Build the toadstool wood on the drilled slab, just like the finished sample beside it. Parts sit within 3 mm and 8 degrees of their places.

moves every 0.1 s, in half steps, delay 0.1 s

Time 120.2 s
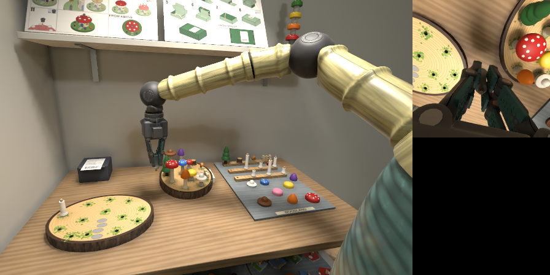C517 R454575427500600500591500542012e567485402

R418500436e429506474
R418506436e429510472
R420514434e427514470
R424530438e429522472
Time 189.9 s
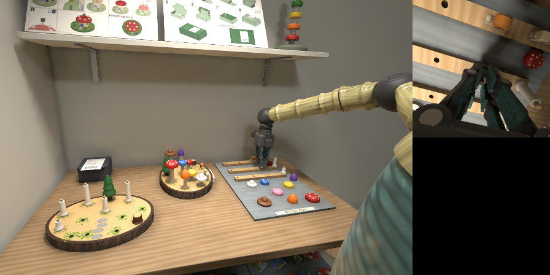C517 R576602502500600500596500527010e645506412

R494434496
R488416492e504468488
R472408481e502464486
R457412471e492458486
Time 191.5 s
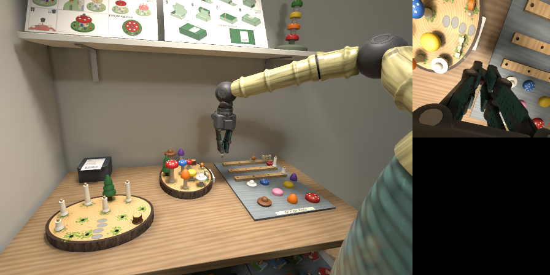C517 R517574463500600500596499527010e618483408

R412502440e436488496
R410500440e434490496
R408500440e432492496
R408502440e430494494
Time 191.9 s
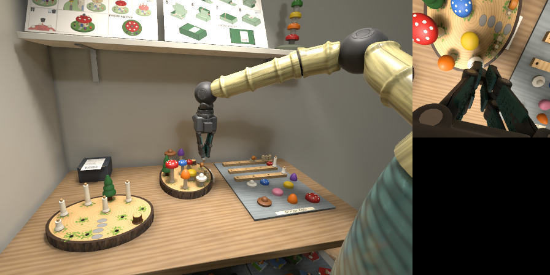C517 R497574450501600500596499527010e603480407

R410502438e428494490
R410502438e426496488
R410500438e426496486
R410500440e424500486
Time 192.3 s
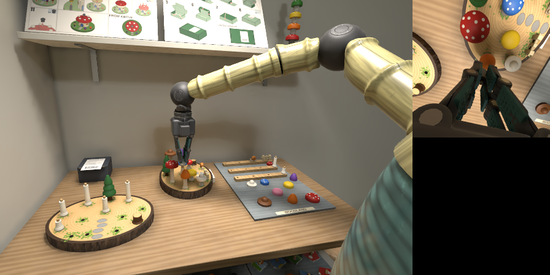C517 R477575436501600500596499527010e586479404

R410500440e422502484
R410502440e422502480
R410502440e423504478
R410502438e421508476
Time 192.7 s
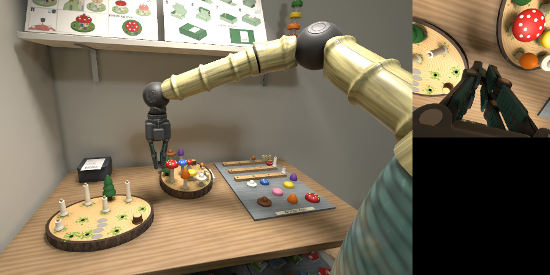C517 R457575423501600500596499527010e569480400

R410500438e421510472
R410502440e421512470
R410500440e421514468
R410502440e421516464
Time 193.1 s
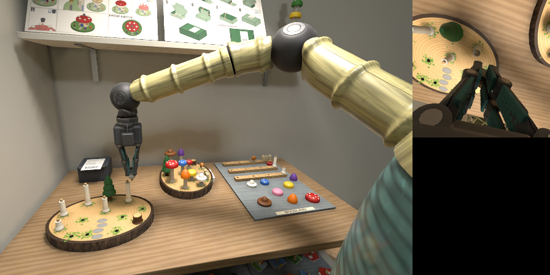C517 R437575410501600500596499527010e551482393

R412510440e421522462
R414518440e421528462
R419536446e425538466
R427554452e429548470
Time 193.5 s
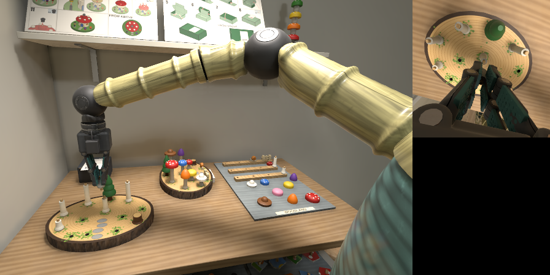C517 R418580397501600500596499527010e533489384

R447570465e446550481
R469574479
R486562490
R496544498
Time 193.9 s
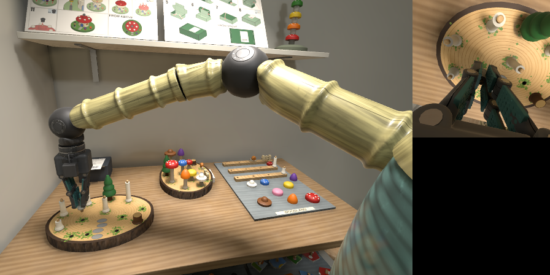C517 R410595391501600500596499527010e523499381

R500522500
hold
hold
hold
hold
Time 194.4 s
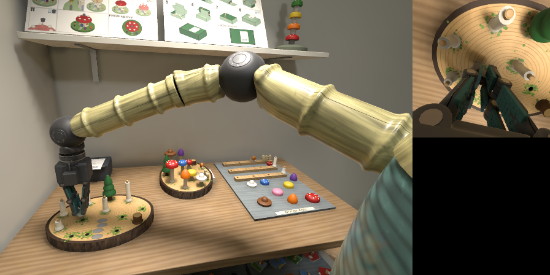C517 R410598391500600500596500527010e523500381

R502500500
hold
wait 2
R500502500
R500506502
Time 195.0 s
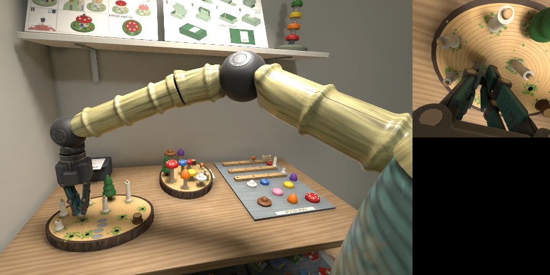C517 R410598391500600500596500527010e523500381

R500510502
R502514500
R502520498
R500524500e498518506
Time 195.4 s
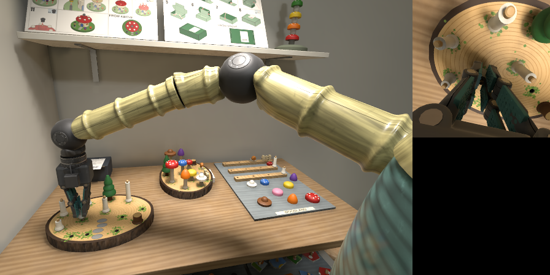C517 R410600391500600500596500527010e523501382

R500518500e500514506
R500506502e500504502
Re498504500
hold
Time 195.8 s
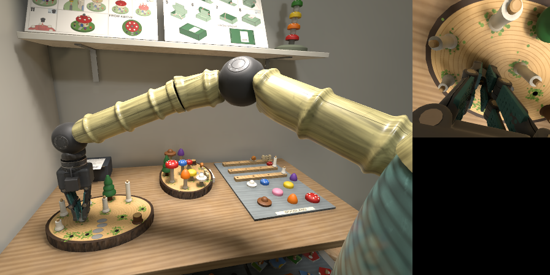C517 R410602391500600500596500527010e522503382

R500506502500500500526
hold
hold
hold
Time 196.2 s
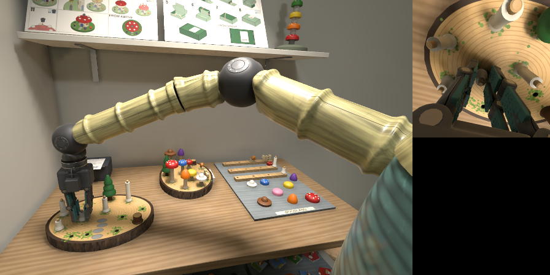C517 R410603392500600500596500527035e522503382

R500494498
R500478498
R500458500
R504436502
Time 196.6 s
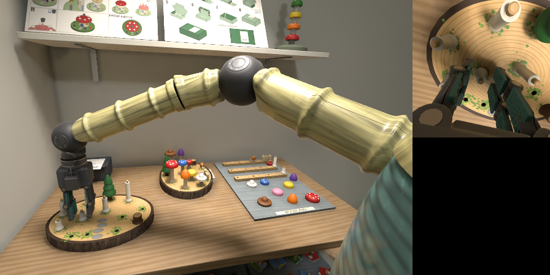C517 R410598392500600500596500527036e523501382

R512422506e522460501
R538426519e546452515
R565442534e565448528
R585460542500498500500e579454538
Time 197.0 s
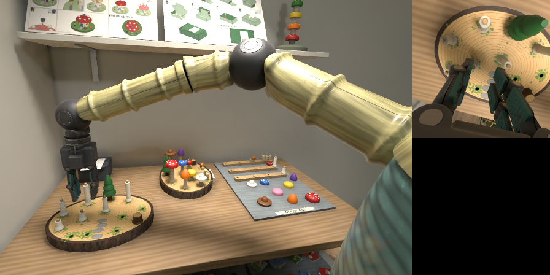C517 R418583396500600501596500527036e532490384

R593478544e585462540
R595492546498498498500e585470538
R593500548498498498500e583478536
R595502548e583482536
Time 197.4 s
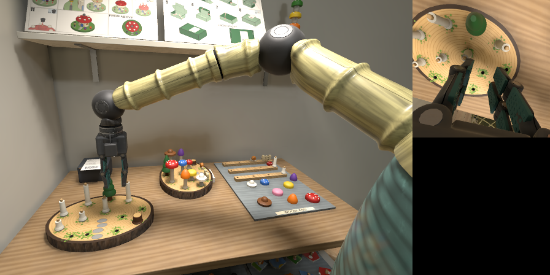C517 R438581406500600500596500528036e551483393

R595502548500498500500e583484532
R595500548e583484528
R593500546500498498500e581490526
R593500546500496498500e581492524
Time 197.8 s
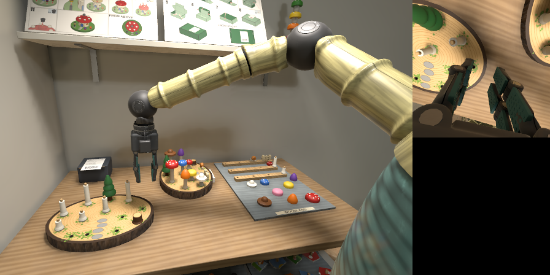C517 R459581416499600500596500530036e570479400

R595502546e584494520
R595500548e584494518
R595500548500498498500e582498516
R593502546e582498512
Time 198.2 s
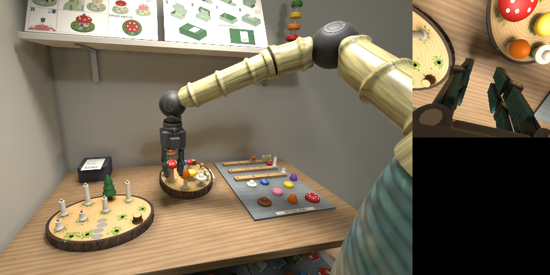C517 R480581427500600500595500532036e589478404

R593504546500498500500e582502510
R593500548500498500500e582502508
R593500546500496498500e580506506
R593500546e580506502
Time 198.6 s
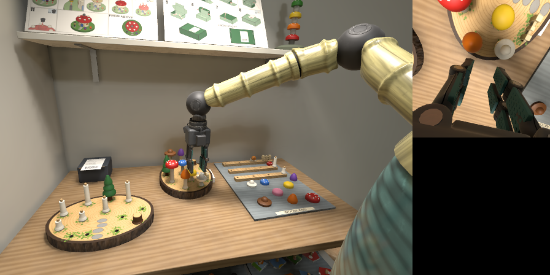C517 R501582438500600500594500534036e608479406

R593502546e578508500
R593500548500498500500e578508498
R595500548e576512498
R593500546500498498500e574514496
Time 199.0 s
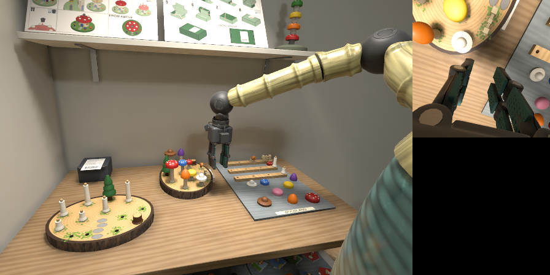C517 R522582448499600500594501535036e626481406

R593502546500498498500e572516494
R593502546500496500500e570514490
R593500546e568516490
R595500546500498498500e564518490
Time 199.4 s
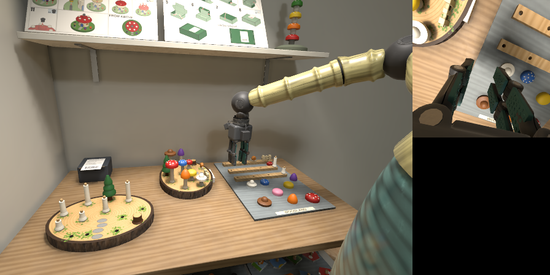C517 R542582459499600500593501537036e642485404

R593500546e562518488
R591500546e558518488
R593500546500498498500e558520486
R593500546e554520485
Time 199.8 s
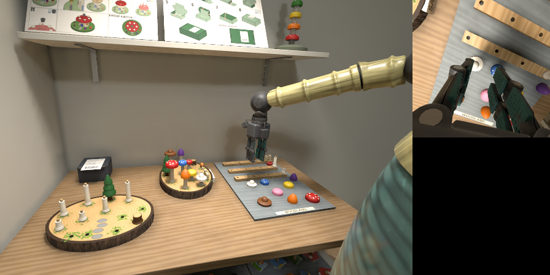C517 R563582469500600500592500538036e656489401

R593502546502498500500e550520485
R593502546e548520485
R593504546500498498500e542522487
R591508546e536524491
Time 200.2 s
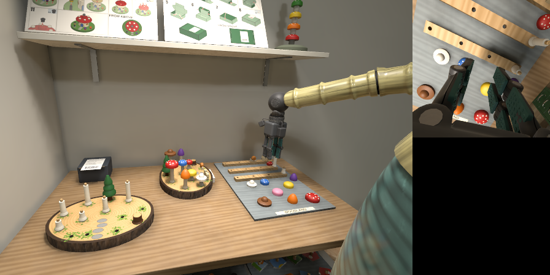C517 R584583480500600500592500540036e666494398

R587518544e532526493
R569534536
R549548523502498500500
R522546511
